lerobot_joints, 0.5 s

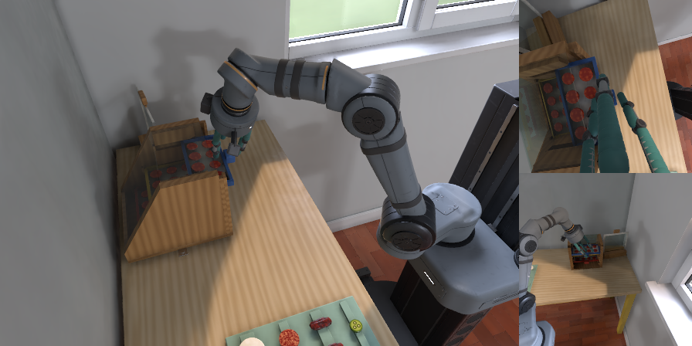R joints -14 50 19 73 -44 82 6, 526 -306 196, 8 -45 -89, -88 -45 15, 52. Torso joints 651. Base. Camera 648 413 768, -21 -71 -68, -95 30 -2
{"j1.pos": -13.8, "j2.pos": 49.6, "j3.pos": 18.5, "j4.pos": 73.0, "j5.pos": -43.6, "j6.pos": 82.3, "j7.pos": 5.6, "grip.pos": 40, "t1.pos": 650.8, "forward.pos": 0.0, "left.pos": 0.0, "turn_left.pos": 0.0}

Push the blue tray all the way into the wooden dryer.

{"j1.pos": -9.6, "j2.pos": 57.1, "j3.pos": 8.4, "j4.pos": 82.7, "j5.pos": -24.9, "j6.pos": 76.6, "j7.pos": -6.9, "grip.pos": 4, "t1.pos": 650.8, "forward.pos": 0.0, "left.pos": 0.0, "turn_left.pos": 0.0}
